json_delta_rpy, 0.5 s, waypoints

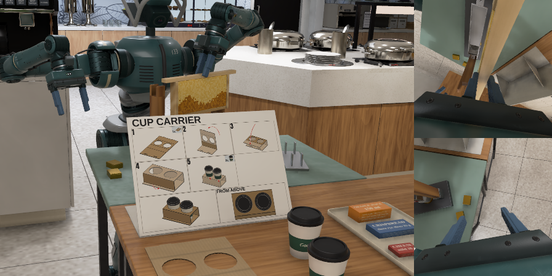R 387 -428 217, 40 9 -91, 23 -97 0, 78. L 493 -31 326, 9 -39 -92, 97 23 0, 22. Base. Camera 1907 -880 572, -82 51 -27, 52 85 3

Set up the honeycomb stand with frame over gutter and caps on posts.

{"right": {"position": {"x": -0.3, "y": 0.1, "z": 0.1}}, "left": {"position": {"x": -29.2, "y": -6.5, "z": -3.0}, "rotation": {"roll": -0.8, "pitch": -0.2, "yaw": -0.2}, "grip": 0.08}, "base": {"forward": 0.1, "left": -0.1, "turn_left": 0.0}}
